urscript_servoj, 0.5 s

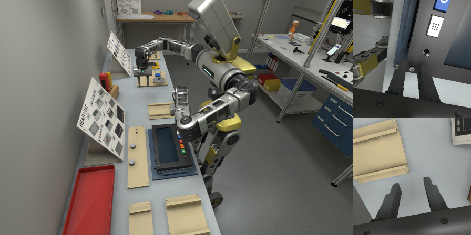R joints 79 68 -75 118 -91 97 -30, 380 -290 1032, 0 0 -100, 98 -19 0, 40. L joints 75 13 -99 123 71 -88 10, 247 -2 919, 0 0 -100, 98 -20 0, 21. Torso joints 473. Base. Camera 596 741 1645, -31 -70 -64, -93 37 5
servoj([1.3818, 1.1915, -1.3015, 2.0530, -1.5873, 1.6891, -0.5246]) # right
rq_move(163) # right
servoj([1.3042, 0.2345, -1.7297, 2.1441, 1.2350, -1.5345, 0.1674]) # left
rq_move(206) # left
set_torso([0.473])
set_base([0.000, 0.000, 0.0000])

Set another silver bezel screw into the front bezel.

servoj([1.3398, 0.2366, -1.6816, 2.1470, 1.2942, -1.5602, 0.1545]) # left
set_base([0.000, 0.000, -0.0004])
